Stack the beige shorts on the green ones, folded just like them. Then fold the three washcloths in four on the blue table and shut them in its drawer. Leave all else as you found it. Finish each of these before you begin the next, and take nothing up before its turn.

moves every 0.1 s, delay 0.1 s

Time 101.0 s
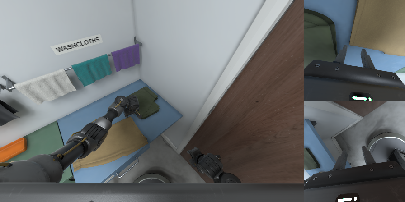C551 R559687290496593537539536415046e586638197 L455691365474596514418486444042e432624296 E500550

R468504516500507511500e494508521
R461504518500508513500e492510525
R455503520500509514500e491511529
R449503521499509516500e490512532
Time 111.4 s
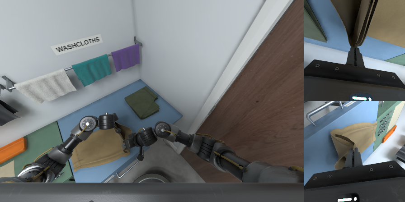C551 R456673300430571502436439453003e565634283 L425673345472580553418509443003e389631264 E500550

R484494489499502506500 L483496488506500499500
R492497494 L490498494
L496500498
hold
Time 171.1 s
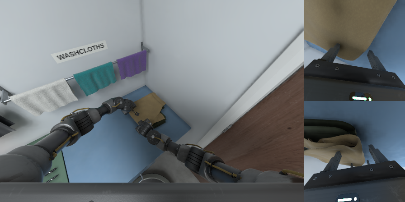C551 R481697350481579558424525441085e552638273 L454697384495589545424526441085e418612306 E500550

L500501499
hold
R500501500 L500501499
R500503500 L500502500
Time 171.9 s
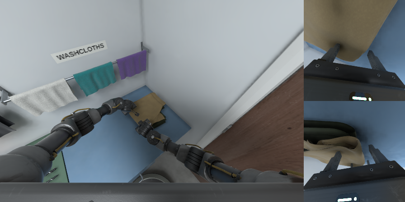C551 R480698350481579558424525441085e551638273 L454698384495589545424526441085e418613306 E500550

hold
hold
R500501500500500500500
L499501501
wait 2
L500500500
hold
R500500500500500500495 L500500500500500500494
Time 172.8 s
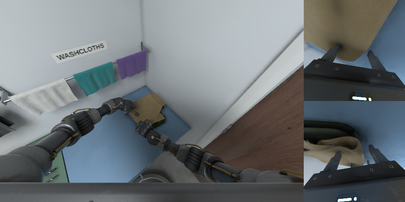C551 R480698350481579558424526441085e551638273 L454698384495589545424526441085e418613306 E500550

R501500500 L501500501
R502500501500500500489 L502500502500500500489
R502500502 L502499502
R502500502499500500495 L502500502500500501494
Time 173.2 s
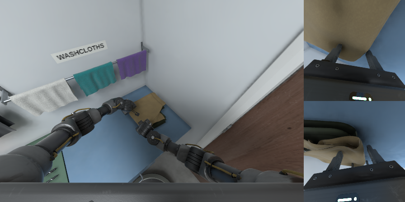C551 R481698351482579559424526441074e552638273 L455698384495589546424526441074e419613306 E500550

R503500503 L502499502
R503500502499500501495 L503500502500500500495
R503500503 L503499502
R503500502500500500494 L502500502499500500494
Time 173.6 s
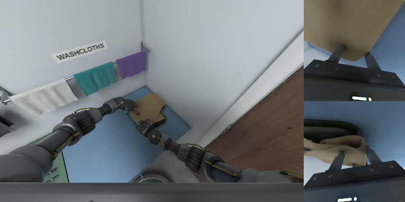C551 R482698351481579558424526441064e552638274 L456698385495589546424526441063e420612306 E500550

R503500503 L503499503
R503500502500500500494 L502500503500500501495
R503500503 L503499503
R503500502499500500495 L502500502500500500494
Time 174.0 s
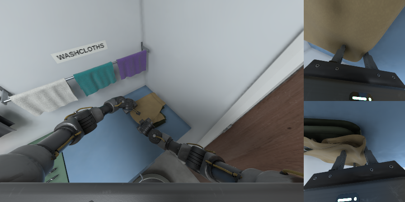C551 R483697352482579559424526441052e553638274 L457698386495589545424526441053e421612307 E500550

R503500503 L503499502
R503500502 L502500502
hold
hold
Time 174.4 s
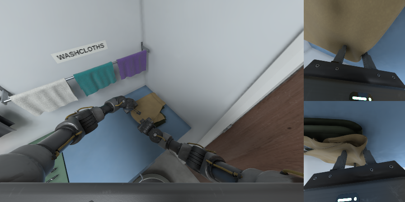C551 R484697353482579558424526441048e553638274 L458697386495589545424526441047e423612308 E500550

R501501501 L501500501
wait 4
L501501501
hold
hold
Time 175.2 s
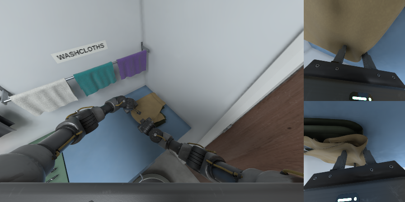C551 R484697353482579558424526441048e554638274 L458697387495589545424526441047e423612308 E500550

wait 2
R502501501500500500495 L502501501500500500495
R503502502500500500490 L503502502500500500490
R503502503 L503501503
R503502503500500500493 L503501502500500501490
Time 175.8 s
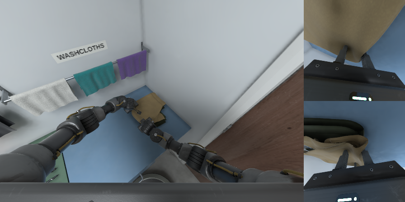C551 R485697354482579558424526441038e554638274 L459697387495589546424526441038e424612308 E500550

R503502503 L503501502
R503502502500500500494 L503502503500500500495
R503501503 L503501503
R503502502499500500493 L503502502499500500494
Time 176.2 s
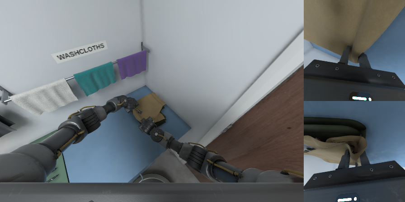C551 R486697354482579559424526441027e555638275 L460697388495589546424526441027e426611309 E500550

R504501503 L503501502
R504502503499500500494 L503502503499500500493
R504502503 L504501503
R504502503500500500494 L505502503500500500493
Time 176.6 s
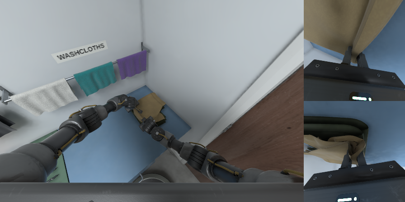C551 R486696355481579558424526441016e555638275 L460696389495589545424526441016e427611310 E500550

R504502503 L504502503
R504502503
Re503499504 L502503502
hold
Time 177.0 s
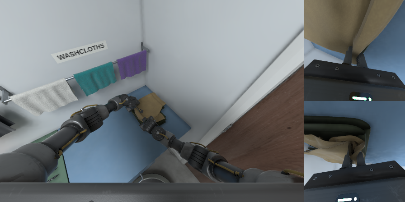C551 R487696356481579559424526441013e556638275 L461696390494589546424526440013e429610310 E500550

hold
R502502502499501500494 L501503501500501500490
hold
hold
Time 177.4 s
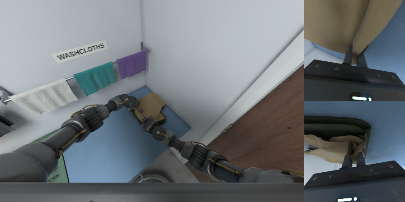C551 R488696356481579558423526441011e557638276 L462696390495589546424526441012e429610310 E500550

L501503501499500500496
R501502501500500500494 L501503501499500500494
R501502501500500500494 L501503501500500500494
hold
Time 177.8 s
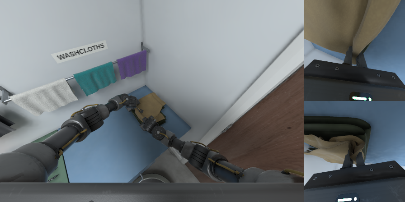C551 R488696356481579558423525441010e557638276 L462696390494589545423525441012e429610310 E500550

hold
hold
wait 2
R502499501 L501500501502500497500
R503495502501500499500 L502495502504500494500e482502497
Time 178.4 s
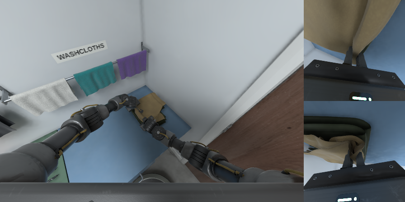C551 R487696356481579558423525441010e557638276 L462696390494589546423526441012e429610310 E500550

R506488504 L504488504507500490500e473502495
R507481505502499500500 L507482506508500489500e472502494
R509477506502499501500 L508479506508500489500
R510478506503499501500 L510477507508500489500
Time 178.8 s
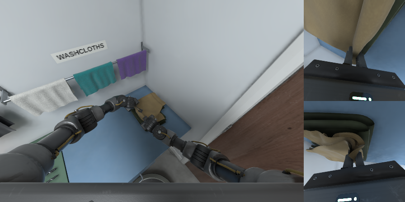C551 R489692357481578559424527441008e559638275 L463692390503585552427537443011e421611308 E500550

R512478508503500500500 L510477509508500491500
R512480508503500500500 L511479510507500492500
R513480510502500499500 L512481511506500493500
R513481510502499499500 L513481511506499494500
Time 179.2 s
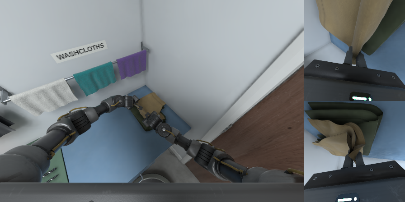C551 R493684360481576562424528442008e564638276 L467684393513579560432551447011e415611306 E500550

R514481510503499499500 L513481511506499494500
R515482509 L514482511505499495500
R515482510503500500500 L514482511505500495500e503495505
R515482511502500499500 L514481512504500495500
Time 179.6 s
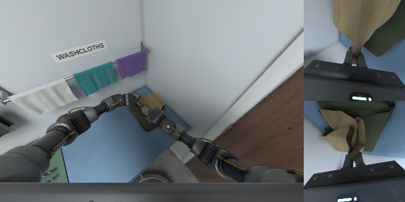C551 R498677363481574564425531441008e568637278 L472677397518574565437559450011e415611306 E500550

R515482511503500499500 L513481512504500496500
R514481510 L513481512504500496500
R514482509503500499500 L513482511504500496500
R514481510 L513481511503500496500
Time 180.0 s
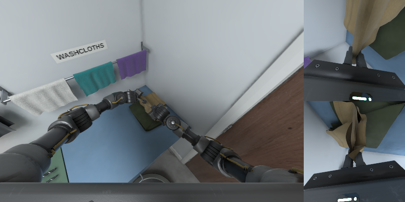C551 R504670367481573566425533442008e571636279 L477670401522569568440565453011e417609308 E500550

R515482510503499499500 L513481512503500496500
R515481511502499499500 L513481512503500497500
R515482510503499498500 L513482512503499497500
R514481510 L513482512503499497500
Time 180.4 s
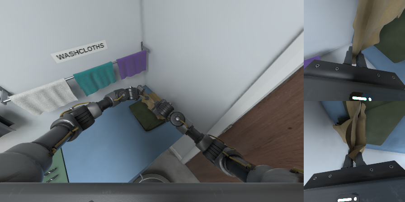C551 R509663371482571568426536443008e574635280 L483663405526566571443570456011e420608310 E500550

R514481510503500499500 L513482512503500497500
R515481510502500499500 L513481512502500497500e510490508
R515481510503500498500 L512481512502500497500e511489509
R515482510 L513482512502500498500
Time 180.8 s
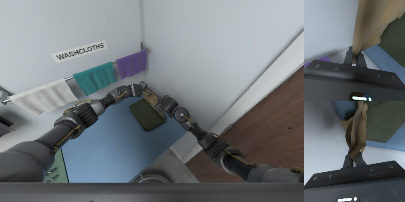C551 R514656375483569570427539444009e576634281 L488656409528562573446573458011e424605312 E500550

R516482510502500498500 L513482512502500498500
R515483510502500498500 L513482513502499498500
R513485508 L510485511
R509488506502500499500 L507489508
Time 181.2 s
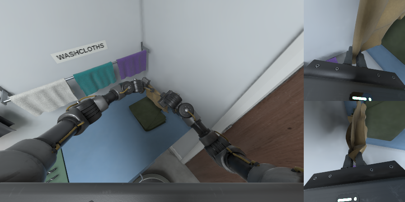C551 R520650379484568572428542444008e576633283 L494650413530560574448576460011e428602315 E500550

R505493503 L503493505501500500500
hold
R501499499
hold
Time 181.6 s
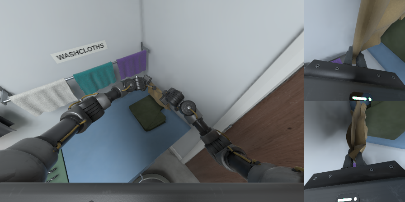C551 R522647381485567572429543445008e577632284 L496647415530559575449576460011e431600316 E500550

hold
hold
hold
hold
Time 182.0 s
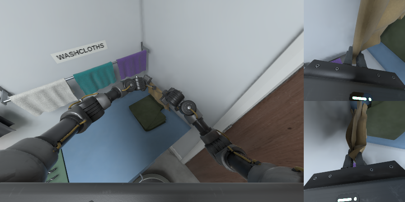C551 R522647381485567573429544445008e577632284 L496647415530559575449576460011e431600316 E500550

hold
hold
hold
hold
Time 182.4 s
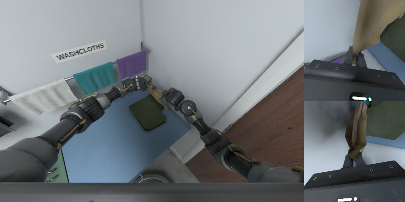C551 R522647381485567573429544445008e577632284 L496647415530559575449576460011e431600316 E500550

hold
hold
hold
hold
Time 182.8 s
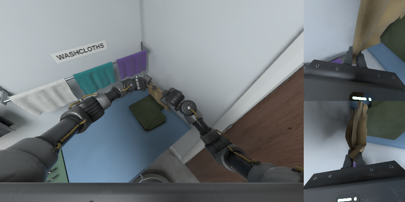C551 R522647381485567573429544445008e577632284 L496647415530559575449576460011e431600316 E500550

hold
hold
hold
hold
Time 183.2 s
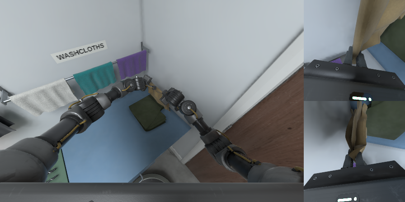C551 R522647381485567573429544445008e577632284 L496647415530559575449576460011e431600316 E500550

hold
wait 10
R499503498 L497504500
R499508497 L496508499
R497514495500500501500 L494514498499500501500
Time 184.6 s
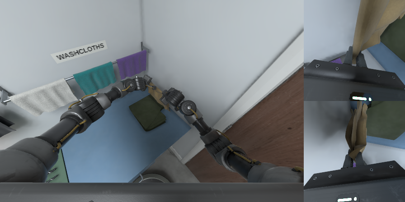C551 R522648381485567573429543445008e577632284 L496647415530559575449576460011e431600316 E500550

R495517493499500502500 L492517497
R492518491 L490518494
R489515490499500502500 L486517492500499501500
R487513488 L484515490e484507495
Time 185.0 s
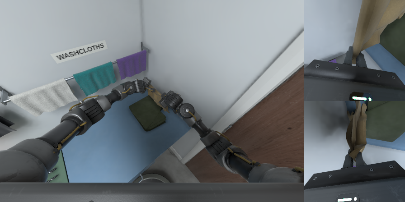C551 R520653380484568572428542444008e578633282 L494653414530560574448575460011e430603314 E500550

R485512487499500502500 L482513490e482506495
R485512486 L482512490499500501500e482507494
R485512487 L483512489e483508492
R486513487499500501500 L483513489
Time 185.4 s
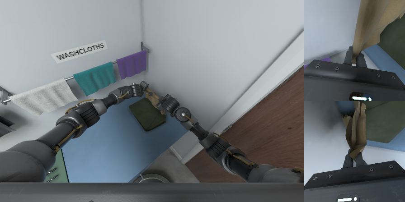C551 R515658376483568571428540444008e577634281 L489658410529561574448575459011e425606312 E500550

R487513487499500502500 L484513490
R486514487499500502500 L484514490500500501500
R487514487499500501500 L485515490499500501500
R487514488499500501500 L484515491
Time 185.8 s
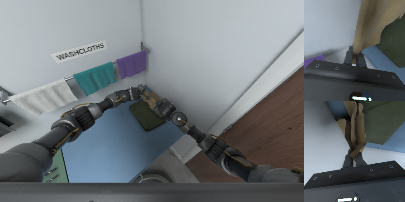C551 R510663372482569570427538443008e576635280 L484663406529561573447574459011e419609309 E500550

R487515488499500501500 L485515491499500501500
R487515488499500502500 L485516491
R488515488499501502500 L485515491499500501500
R488515487498501501500 L485516490
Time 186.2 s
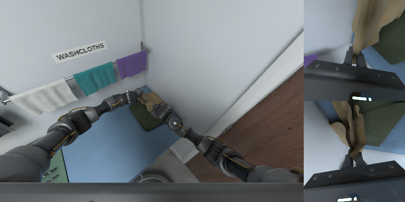C551 R505669368481570569426536443008e574636279 L479668402529563572446573458011e415612306 E500550

R488516487 L485516490499500501500
R487515488499500500500 L485516491e489503494
R488516488499500500500 L485516491
R488515488 L485515491499500500500
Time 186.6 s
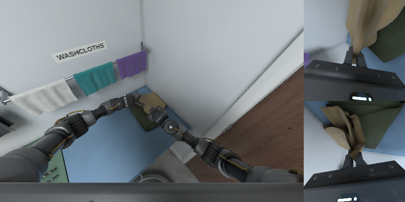C551 R500674364481571568426535443008e571637278 L474674398528564572445572457011e411614303 E500550

R488515488499500500500 L485516491
R487515488499500500500 L486515491499501501500
R487516488 L485516491
R488517488499500499500 L485516491
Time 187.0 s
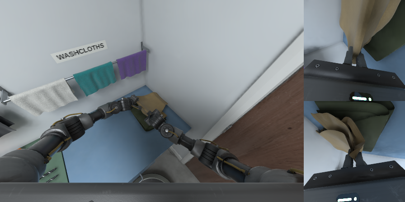C551 R496680361481572567426534442008e568637277 L470680395529565571445572457011e408615300 E500550

R488516488499501499500 L485516491499500500500
R488516488499501499500 L486516491
R488515489499501499500 L485517491
R488515489 L485517491
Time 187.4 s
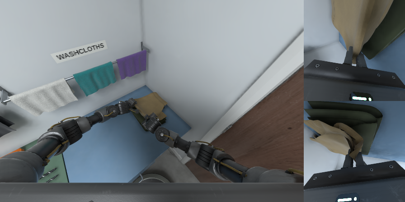C551 R491686357482573566426534443008e564638276 L465686391529565570444571457011e405618297 E500550

R489514489499500499500 L486516492
R491513490 L489514493
R493509492499500499500 L492510495
R497505494 L494506497
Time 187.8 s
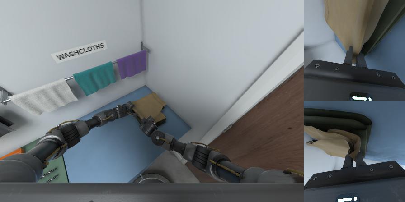C551 R487691354483574566426534442008e559638275 L461691388529565570444571457011e404620294 E500550

hold
hold
hold
hold
R500501498499500501506 L497500500499500502504
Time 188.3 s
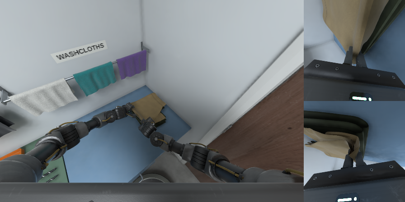C551 R486692353484574565426535442008e558638275 L460693387529565570445571457011e403620293 E500550

R499500497499500502510 L497500500498500502510
R498500497498500503507 L496500499497500504504
R497499498499500503508 L498500498496500505515e499493507
R497500499498500502500 L498500497496500506500
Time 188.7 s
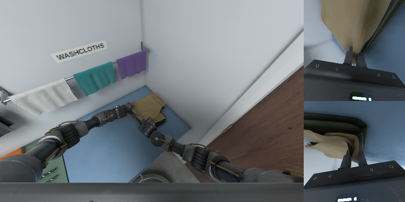C551 R486692352482575564425532442018e558639274 L459693387527568568442568455011e403620294 E500550

R497499498498500502517 L497499498496500506526
R497498499 L497500497495500507500
R497498498499500501510 L498498498495500507527
R497498499498500501500 L499497499495500507500
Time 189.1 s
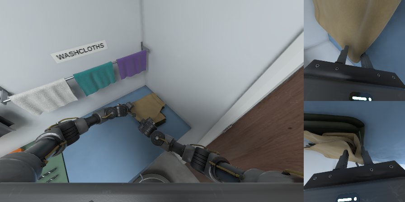C551 R485692352480576562424529441044e558639273 L458693386521574564437560451043e403617296 E500550

R498497499498501501510 L498497499495499507510
R497496499498501501500 L498497499495499508500
R497496498499500501511 L498496498495499508510
R497496499498500500500 L498495498495500508500
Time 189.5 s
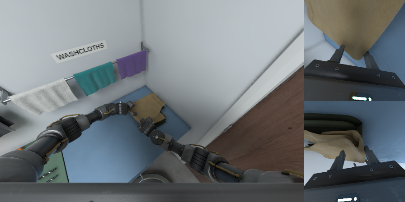C551 R484691351480577561424526441065e557639273 L457691386513579560432551447065e405615299 E500550

R498496499498500500510 L498495498495500508511
R497495499 L498496499494500507500
R498495499499500501506 L498496499494500507505
R498496499 L498496499495500506500
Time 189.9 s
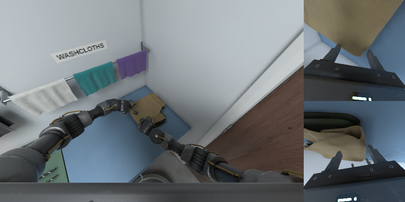C551 R483689351480578559424525441085e556639273 L456690385505584554428540444085e408613302 E500550

R499497499499501500500 L499497499496500504500
L499498499
hold
hold
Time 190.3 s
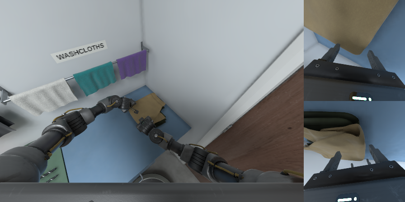C551 R482688350480578559423524441085e556639273 L456689385501586550426534443085e411612305 E500550

hold
R500502501499500501505 L501501501498500503506
R499504502498500501515 L501503501497500506516
R498507504497500502500 L503505502494500508500e525492513
R498509504497500502500 L503509500493500509500e531491514
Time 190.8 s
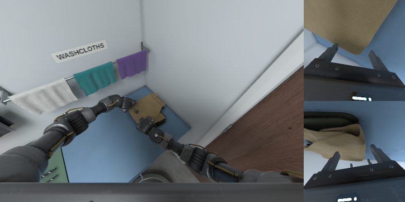C551 R482689351479579558423523441100e555639272 L456689385498587549425531442101e413611306 E500550

R498512503497500502500 L503510501494500507500e529493511
R500514501 L501513499496500505500
R500514500499500501500 L500513500
R499513499 L499513500
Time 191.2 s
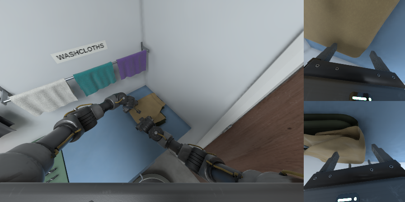C551 R481694352478581555422519440100e552639272 L457694385490590542422519440101e423609309 E500550

R499511499 L500512500
R500508500 L500509500
R501504500
hold
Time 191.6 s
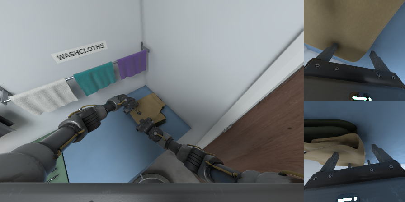C551 R481698352477580555422519440100e551639272 L457698385490590542422519440101e426610309 E500550

hold
hold
R501501501500500500496 L501501501500500500495
R502501502500500500490 L502500501500500500490
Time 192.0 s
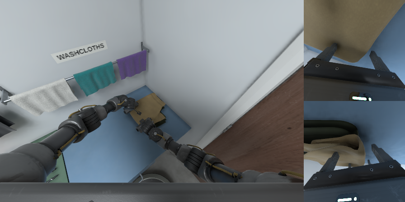C551 R481698352477580555422519440100e551639272 L457698385490590542422519440101e426610309 E500550

R503500502 L503500502
R503500502499500500494 L503500502499500500491
R503500502 L503500502
R502500502499500501495 L502500502499500501494
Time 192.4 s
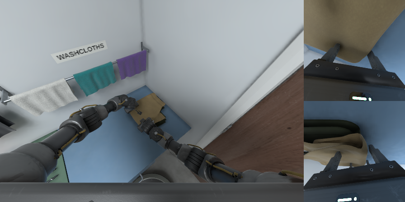C551 R482698353477580555423519440085e552639272 L458698386490590542422519440085e427610309 E500550

R503500502 L503499503
R503500502499500501493 L502500502499500501494
R503500503499500501500 L503499502499500501500
R502500502499500501495 L502500502499500501494
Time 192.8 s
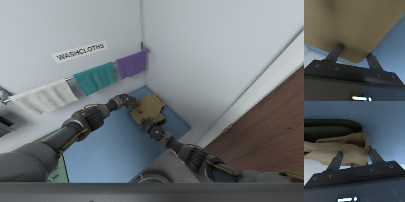C551 R483697354477580555422519440073e552639272 L459698387490591541422518440074e430609310 E500550

R503500502499500502500 L503499503499500502500
R503500502498500502494 L502500502499500502494
R503499503498500502500 L503499503499500502500
R503500503498500502494 L503500502498500502494
